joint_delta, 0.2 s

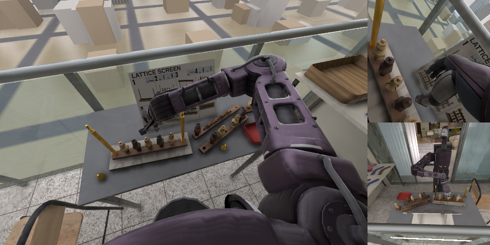R joints 90 28 -105 121 45 -65 78, 450 26 175, 0 0 -100, 88 47 0, 48, tips 13 10 104, 18 72 105, 3 69 105, -11 64 103, -23 62 92. Torso joints 711. Base. Head -15 54. Camera 122 -20 622, 56 -15 -81, -25 -97 0

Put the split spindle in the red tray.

R475435492506458452569499t500500500i500501501m500500500l500499499 T501 B500500500
